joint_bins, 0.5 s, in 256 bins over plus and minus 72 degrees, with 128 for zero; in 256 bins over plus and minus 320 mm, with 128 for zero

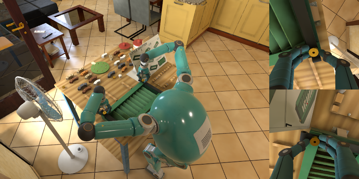R joints 131 79 -88 123 106 -83 -128, 436 -187 81, 1 1 -100, -95 -31 -1, 24, tips 0 -21 146, 12 21 146, -12 20 146. L joints 132 91 -93 123 -73 84 128, 435 265 80, -1 0 -100, 33 95 0, 25, tips 0 21 145, 12 -21 146, -12 -20 147. Torso joints 338. Base. Camera -205 659 1122, 44 -51 -74, -76 -66 0

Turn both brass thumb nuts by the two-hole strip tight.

128 128 127 128 128 128 134 3 128 135 125 128 123 126 128 123 126 125 128 131 128 127 128 123 2 128 122 125 128 133 126 128 133 126 128 128 128 128
